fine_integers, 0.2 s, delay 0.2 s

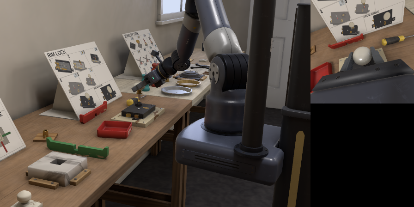R 543 -244 880, 80 14 -58, 17 -99 0, 51. Base. Camera -315 1121 1266, 47 -84 -27, -87 -50 2
54268,-24370,88006,-27157,-2306,-13977,5077,0,0,0

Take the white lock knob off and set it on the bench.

54887,-27731,89722,-29051,-2518,-10101,4081,-1,0,0
